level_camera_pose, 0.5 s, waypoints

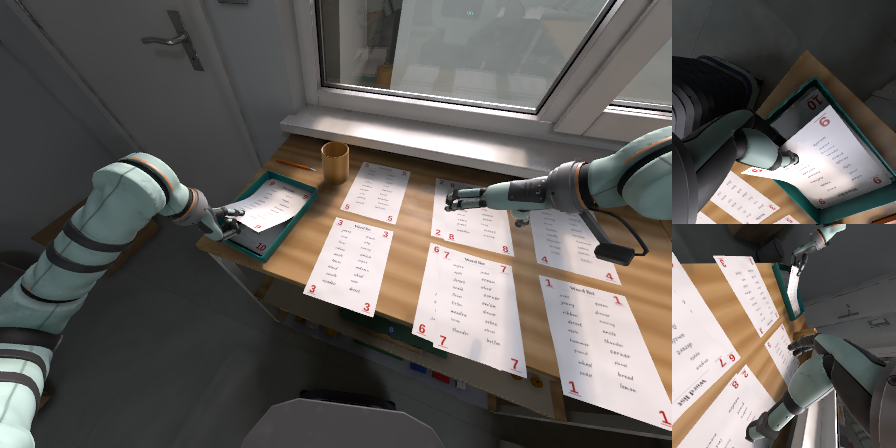R 256 325 256, 13 93 34, -93 0 37, 81, tips 13 -19 99, 17 98 99, 4 98 101. L -227 387 313, 40 53 75, 6 -83 55, 0, tips 13 -32 105, 14 -44 106, 6 -37 57. Base. Head 6 36. Camera 453, -3 80 60, 100 3 0
R564581314513593534407500537081t500500500i500500500m500500500 L443597328540553575506417555000t500500500i500500500m500500500 B500500500 E500500

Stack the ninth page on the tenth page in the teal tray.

L443598328540553575506417555001t500493498i501508497 B501499500
